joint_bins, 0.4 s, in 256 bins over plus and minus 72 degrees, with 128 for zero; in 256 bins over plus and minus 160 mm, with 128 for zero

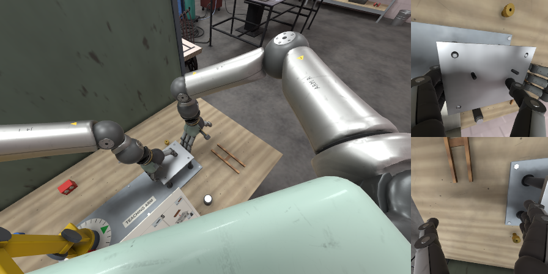R joints 94 16 -115 94 -73 -5 48, 531 -102 100, 9 -14 -99, -48 86 -17, 126, tips 0 -86 138, 23 84 140, 0 85 140, -23 84 140. L joints 90 36 -115 123 -52 -20 -72, 431 73 97, 16 -27 -95, 46 -83 31, 101, tips 0 59 145, 23 -59 147, 0 -59 147, -23 -58 146. Torso joints 806. Base. Camera 125 -19 709, 54 -16 -83, -28 -96 0

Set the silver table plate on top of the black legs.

127 128 128 127 129 127 127 255 128 128 128 128 129 128 128 128 128 128 128 128 128 128 127 127 129 127 127 169 128 128 128 128 129 128 128 129 127 128 129 128 129 128 128 128
